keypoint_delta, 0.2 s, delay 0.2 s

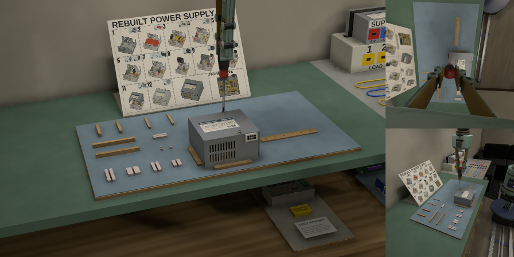R 64 533 1471, -2 100 1, 19 1 -98, 30. Base. Camera 816, -2 46 89, 100 3 0

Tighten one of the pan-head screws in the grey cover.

R500493503487501484509501512
